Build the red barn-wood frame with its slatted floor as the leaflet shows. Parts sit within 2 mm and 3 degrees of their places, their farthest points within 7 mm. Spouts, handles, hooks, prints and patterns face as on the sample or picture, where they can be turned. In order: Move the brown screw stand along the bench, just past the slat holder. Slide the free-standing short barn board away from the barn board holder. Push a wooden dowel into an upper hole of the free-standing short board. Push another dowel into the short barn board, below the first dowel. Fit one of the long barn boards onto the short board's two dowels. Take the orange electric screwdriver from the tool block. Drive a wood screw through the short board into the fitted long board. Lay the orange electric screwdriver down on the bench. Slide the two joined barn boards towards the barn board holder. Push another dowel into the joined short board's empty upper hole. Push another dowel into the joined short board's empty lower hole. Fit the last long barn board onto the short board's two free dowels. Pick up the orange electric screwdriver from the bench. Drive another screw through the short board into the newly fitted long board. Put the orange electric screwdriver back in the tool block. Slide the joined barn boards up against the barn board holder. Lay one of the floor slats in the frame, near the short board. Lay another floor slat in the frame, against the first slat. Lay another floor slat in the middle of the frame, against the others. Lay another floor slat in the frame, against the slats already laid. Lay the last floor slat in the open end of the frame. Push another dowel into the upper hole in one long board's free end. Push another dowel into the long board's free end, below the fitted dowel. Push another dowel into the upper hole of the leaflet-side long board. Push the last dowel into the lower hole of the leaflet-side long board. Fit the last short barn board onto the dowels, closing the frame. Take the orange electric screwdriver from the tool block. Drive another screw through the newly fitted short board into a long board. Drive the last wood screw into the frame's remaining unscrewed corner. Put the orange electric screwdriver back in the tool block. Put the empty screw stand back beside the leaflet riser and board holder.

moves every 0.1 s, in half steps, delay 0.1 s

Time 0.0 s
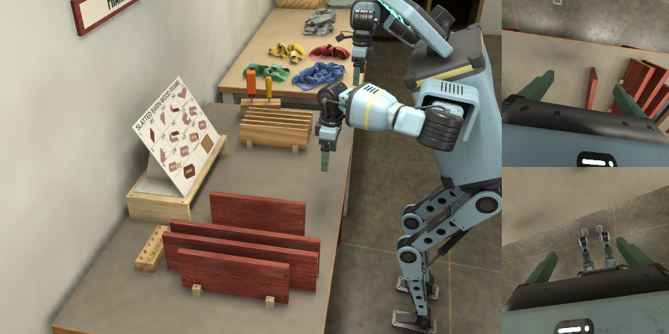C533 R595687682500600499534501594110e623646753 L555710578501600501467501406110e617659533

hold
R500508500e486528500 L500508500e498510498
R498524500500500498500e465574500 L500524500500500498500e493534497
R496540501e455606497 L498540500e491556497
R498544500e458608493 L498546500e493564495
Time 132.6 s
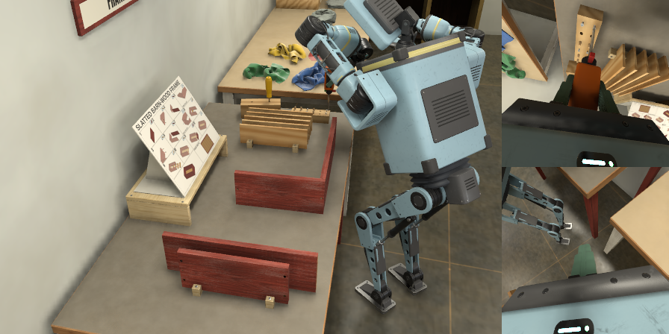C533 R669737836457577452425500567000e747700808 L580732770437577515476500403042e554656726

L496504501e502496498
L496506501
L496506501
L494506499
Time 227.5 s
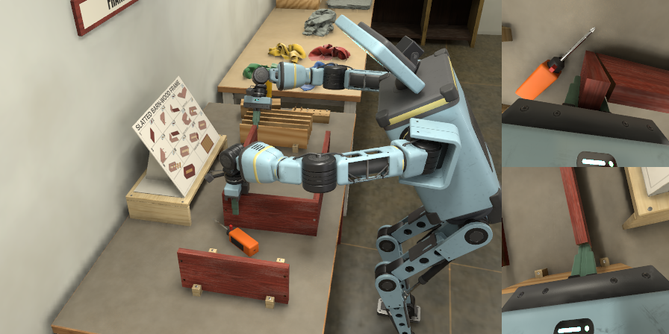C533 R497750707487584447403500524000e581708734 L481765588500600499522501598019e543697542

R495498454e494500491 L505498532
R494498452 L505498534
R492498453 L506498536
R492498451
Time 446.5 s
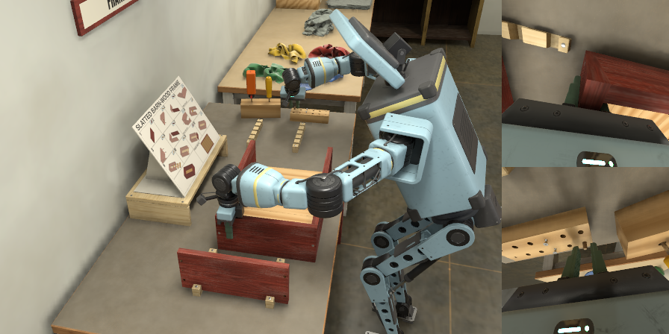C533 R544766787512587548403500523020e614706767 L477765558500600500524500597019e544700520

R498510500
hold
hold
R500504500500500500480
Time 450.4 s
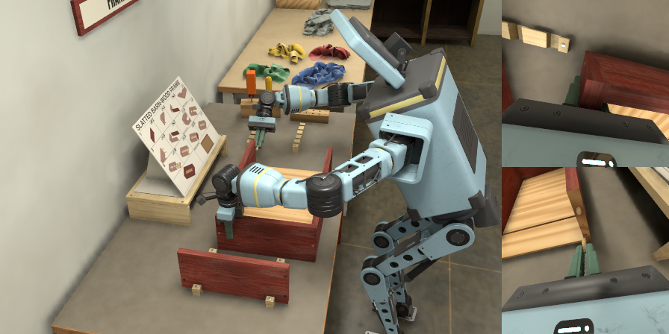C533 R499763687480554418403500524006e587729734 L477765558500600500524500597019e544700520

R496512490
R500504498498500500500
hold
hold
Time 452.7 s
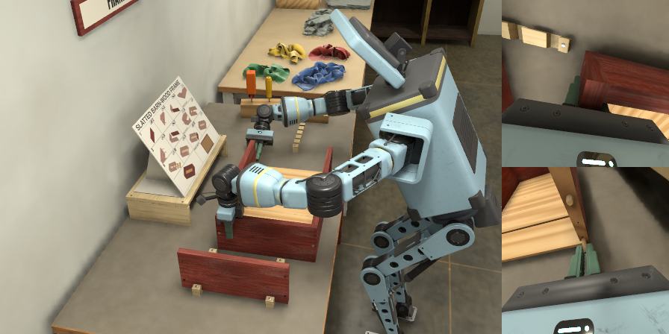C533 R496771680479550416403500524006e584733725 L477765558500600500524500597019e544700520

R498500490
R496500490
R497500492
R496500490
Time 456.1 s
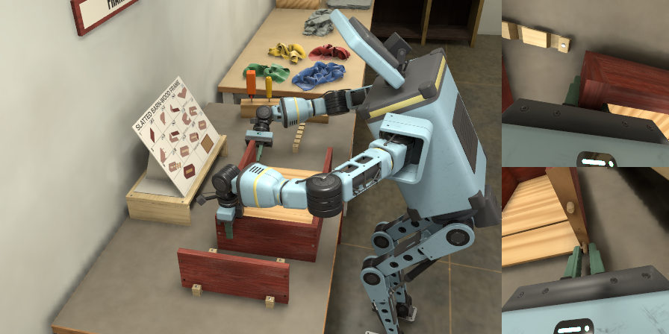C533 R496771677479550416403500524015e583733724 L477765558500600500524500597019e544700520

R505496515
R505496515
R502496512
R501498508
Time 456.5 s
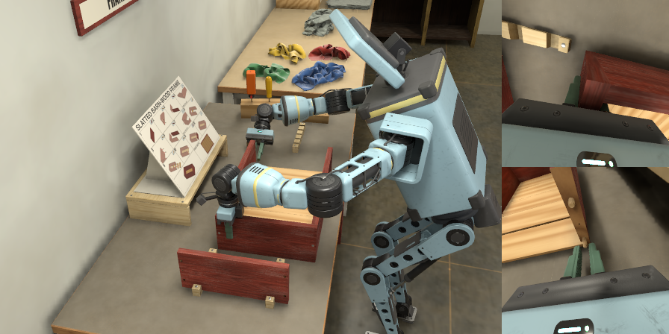C533 R496771680479550416403500524015e584733726 L477765558500600500524500597019e544700520

hold
R500500502
R500500500500500500485
hold
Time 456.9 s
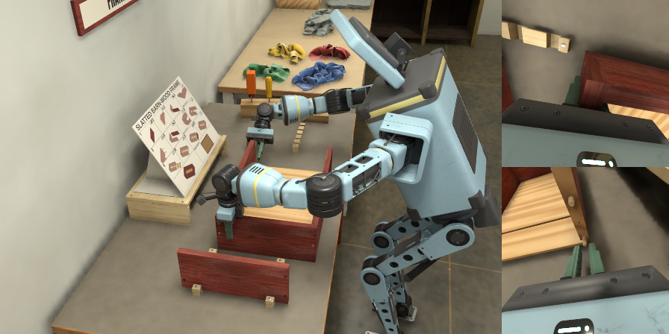C533 R497770681479550416403500524015e584733727 L477765558500600500524500597019e544700520

hold
hold
hold
R500500498
R499500494
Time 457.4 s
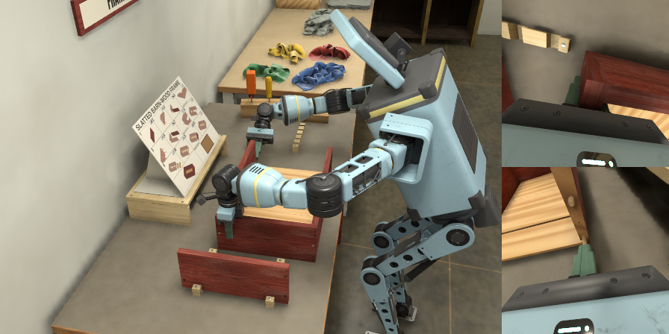C533 R497770681479550416403500524000e584733727 L477765558500600500524500597019e544700520

R498500490 L500500500
R498500486 L500500502
R495500483 L501500504
R495500481 L501500506
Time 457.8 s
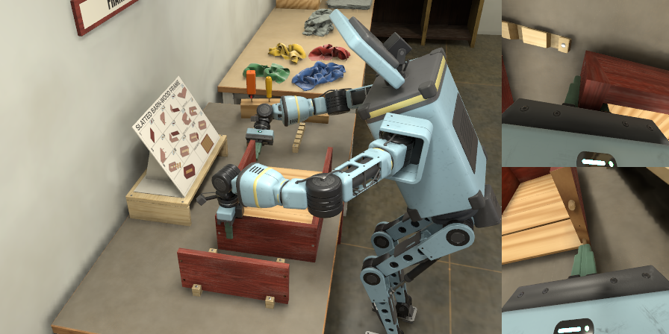C533 R496770679479550416403500524000e584733726 L477765558500600500524500597019e544700520

R494500479 L502500510
R494500473 L502500514
R493500471 L503500518
R494500473 L503500520
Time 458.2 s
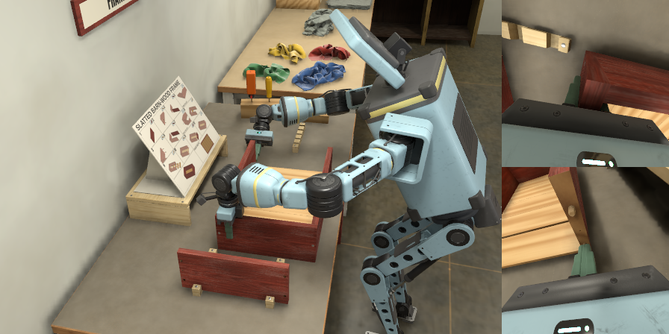C533 R495770676480551416403500524000e583733724 L477765558500600500524500597019e544700520

R494500475 L504500522
hold
R496500474
hold
hold
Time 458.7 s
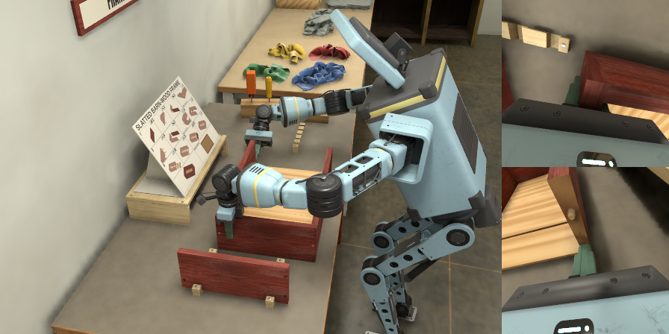C533 R495770676480552417403501524000e583732724 L477765558500600500524500597019e544700520

R496502478 L503500520
R497502484 L503500516
R499502492 L502500512
R503502504 L501500506
R507502517 L500500502e500492500
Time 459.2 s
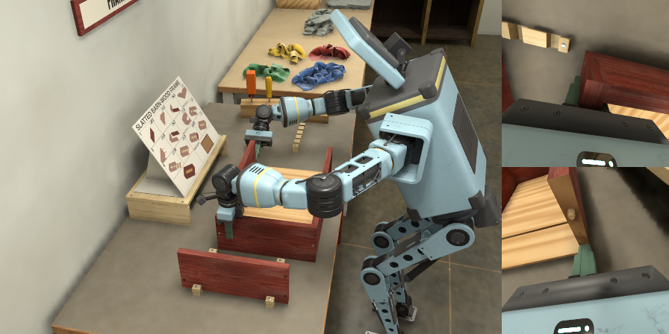C533 R495770676480551416403500524000e583733724 L477765558500600500524500597019e544700520

R509502531 L500500500502500500531
R507500533
R506500527 L500498498
R503500518 L500490498
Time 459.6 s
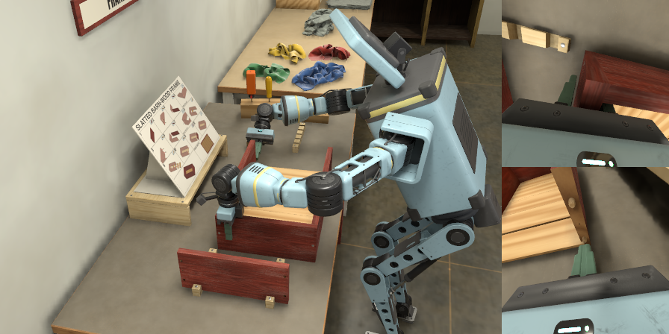C533 R497770681479550416403500524000e585733726 L477765558501600500524500597040e544699520

R502500510 L500476500
R501500504 L500456500
L500438498
L501424494
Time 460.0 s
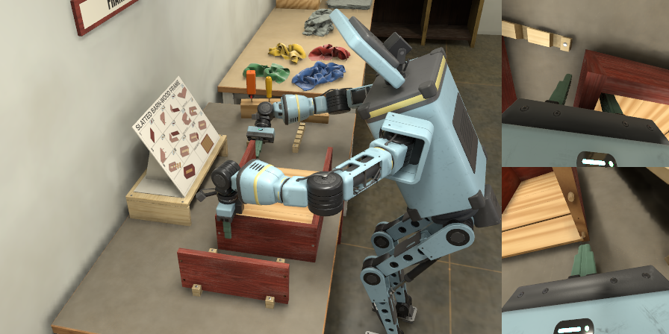C533 R497770684479550416403500524000e585733728 L477759558500600500524500597050e544698520

L503420483
L504430461
L506446436
L507464418
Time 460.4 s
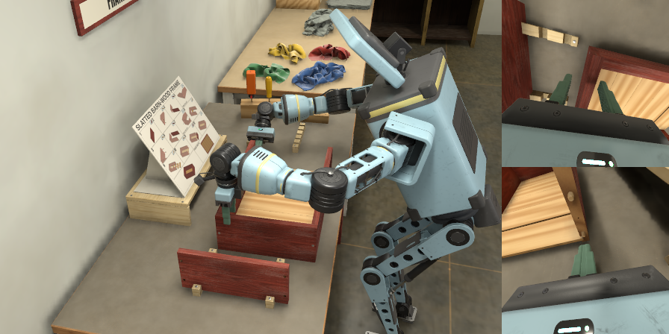C533 R497770684479550416403500524000e585733728 L477743553500600500524500597050e546695518

L507476408
L509486403
L509492403
L508496401
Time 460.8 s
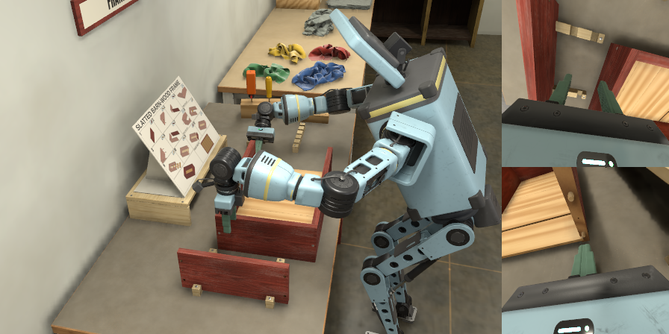C533 R497770684479550416403500524000e585733728 L478737534501600501524499597050e552695513

L508498401
L508500410
L506502426
L503500457
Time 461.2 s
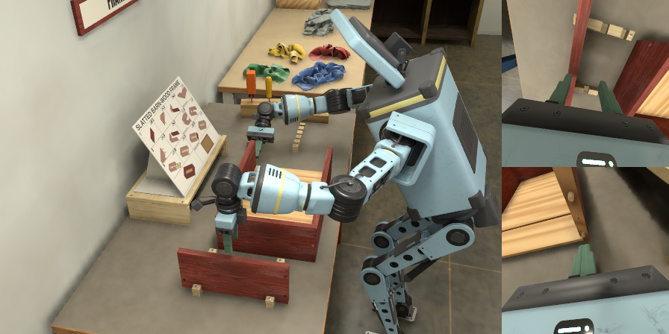C533 R497770684479550416403500524000e585733728 L480736513501600501524499597050e556696510

L502500486
hold
hold
L500508502
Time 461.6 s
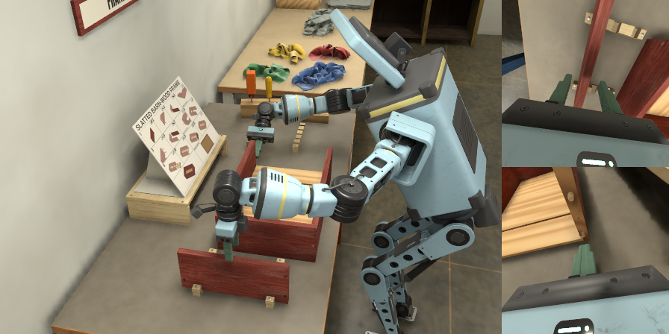C533 R497770684479550416403500524000e585733728 L480736507501600500524499597050e556696510

L500520502
L501536504
L501552504
L500566502498502502500
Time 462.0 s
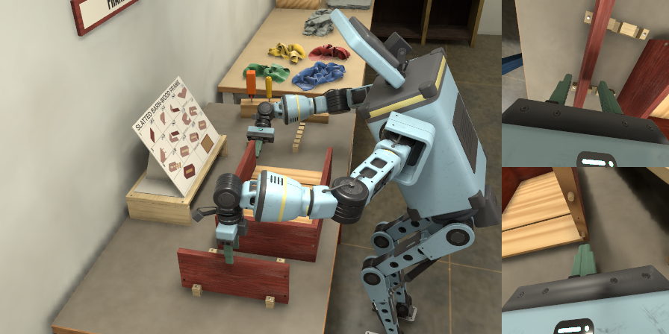C533 R497770684479550416403500524000e585733728 L480741508501600500524499597050e557697509

L500574500
L502570500
L500558500
L500540500
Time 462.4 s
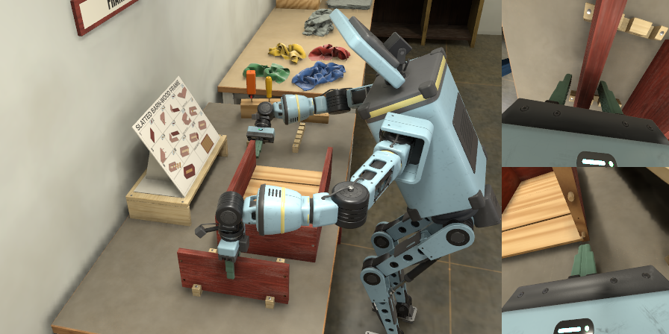C533 R497770684479550416403500524000e585733728 L481756508500600500525500597050e558700508

L500522500
L500508500
L500502500
hold
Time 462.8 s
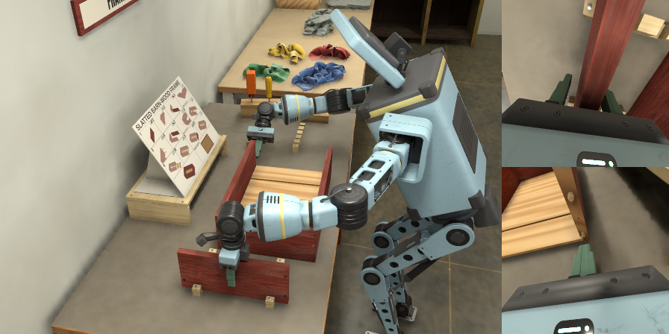C533 R497770684479550416403500524000e585733728 L481762508500600500525500597050e558701508

L500500500500500500460
L500500500500500500460
L500500500500500500460
L500500500500500500469
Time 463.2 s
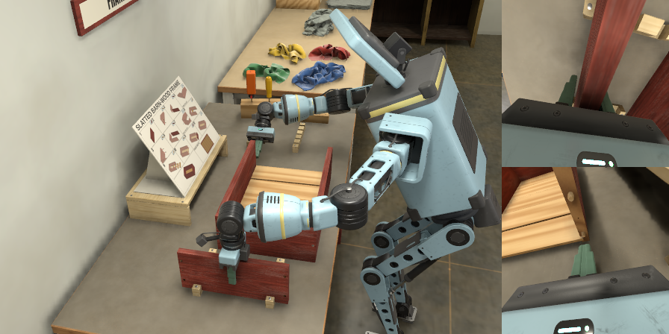C533 R497770684479550416403500524000e585733728 L481762508500600500525500597024e558701508

hold
hold
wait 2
R509494505 L500496500
R522488509 L500488500
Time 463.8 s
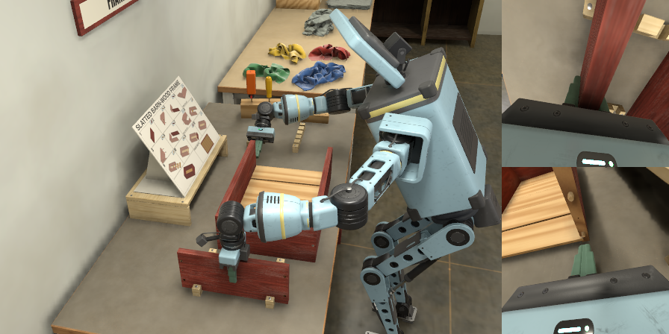C533 R497770684480550416403500524000e585733728 L481762508500600500525500597019e558701508

R541480516 L500474500
R560470521 L498458502
R577464528 L500440502
R588460530 L500436502
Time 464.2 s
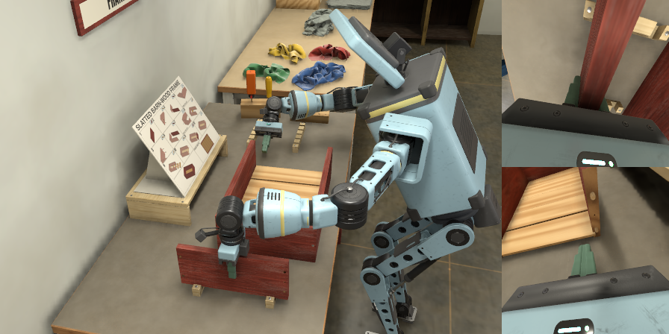C533 R508765688479551416403500524000e594737739 L481756508500600500525500597019e558700508

R593464534e583502576 L500450502
R597472535e586498569 L502468500
R597486535e589500559 L502484500
R599496535e593500552
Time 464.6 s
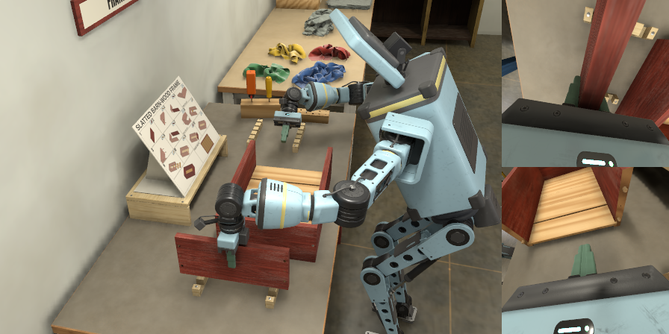C533 R528758695479551416403500524000e613738755 L481747508500600500525500597019e558698508

R599510535e594500543
R595520535e593498536
R593532534e594496529
R590538532e591492524
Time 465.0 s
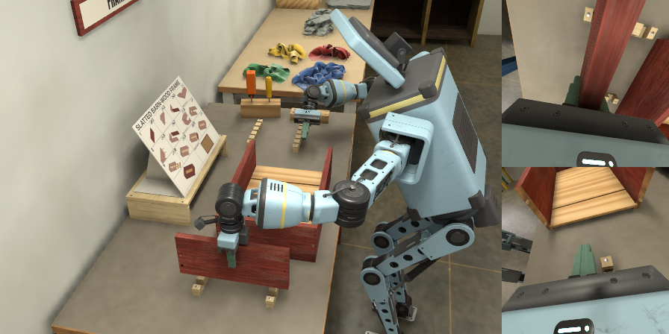C533 R549761702479551416403500524000e634738765 L481747508500600500525500597019e558698508

R580538530e580488517
R567532524
R545522517
R528516510
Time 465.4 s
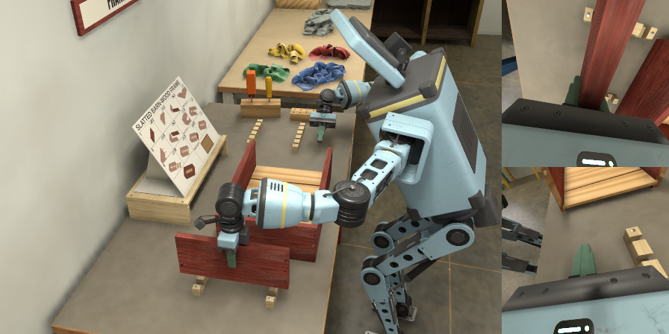C533 R566769708479551416403500524000e651735769 L481747508500600500525500597019e558698508

R513508504
R504502501
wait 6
R502502502
hold
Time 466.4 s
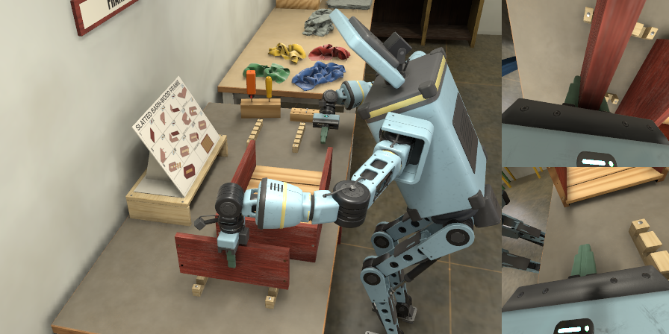C533 R568770709479550416403500524000e655734770 L481747508500600500525500597019e558698508

R500500502
hold
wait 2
L501490504
L504480510
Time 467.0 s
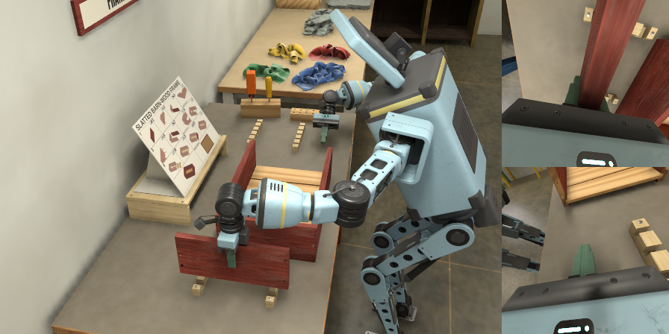C533 R568771709479550416403500524000e655734770 L481747508500600500525500597019e558698508

R502500500498500498540 L507464521
R502498498497502494540 L512444535
R503496495498506490540 L514426546
R503494491497510484540 L517416556502500500500
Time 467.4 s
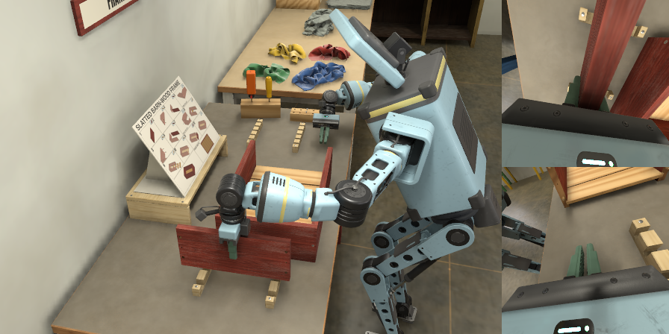C533 R568770709480550416403502525015e655734770 L482740512500600500525500597019e559698508

R503490491496514476500 L521420566
R504488489493518471500 L522432575
R506488487493520469500 L526450583
R506488487493518469500 L529466589
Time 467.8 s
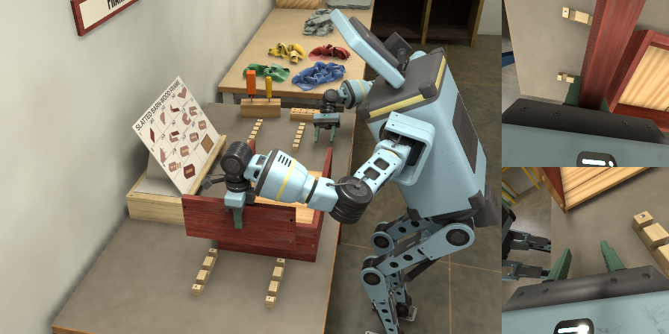C533 R569768706480551416408519534055e655733770 L487724526500600500524500597019e558695509

R504488485495518468500 L530478598
R504488485495520468500 L533490604
R504488487493520471500 L533496606e484490515
R506488487493520469500 L534496608e481488517
